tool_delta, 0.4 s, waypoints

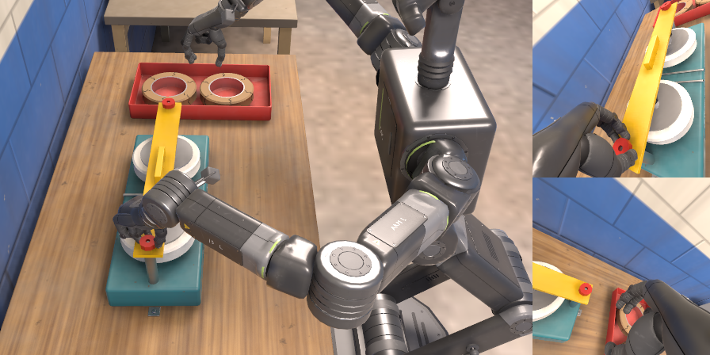R -119 779 1257, 0 100 0, -96 0 26, 50, tips 14 14 124, 23 79 125, 6 79 125, -10 41 66, -22 39 60. L -191 872 762, 0 100 0, 72 0 -69, 16, tips 23 -31 123, 24 -61 125, 4 -65 125, -10 -43 56, -22 -42 51. Base. Camera 1851, 2 68 73, 100 -4 0

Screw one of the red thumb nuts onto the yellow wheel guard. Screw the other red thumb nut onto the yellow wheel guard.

R502500500500500500501t500500500i500501500m500500500r500500500l500500499 L498501500500500509485t487468484i497514495m501516493r500500500l500500500 B500500500
